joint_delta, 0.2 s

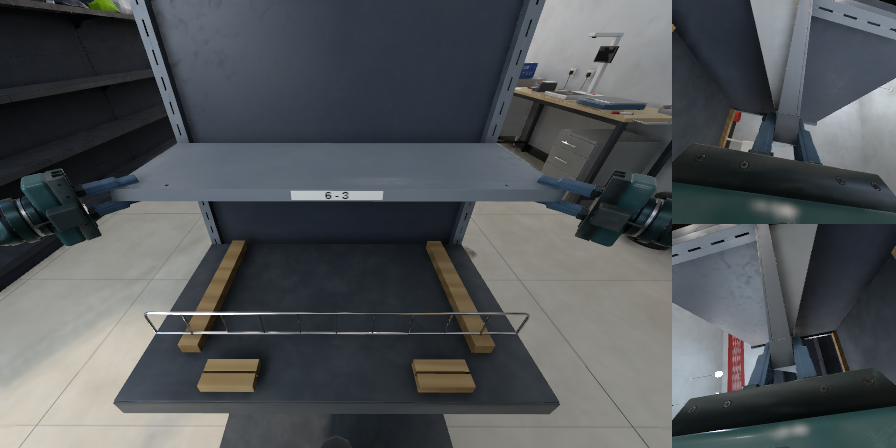R joints 66 83 -71 89 5 41 -10, 547 -374 310, 69 72 1, 1 0 -100, 24. L joints -44 102 27 91 30 43 -28, 548 368 310, 70 -72 1, -2 0 100, 24. Torso joints 321. Base. Head 0 34. Camera 119 0 527, 82 0 -57, 0 -100 0

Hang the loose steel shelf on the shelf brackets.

R492500503500519503478476 L493495507505510497480476 B500500500
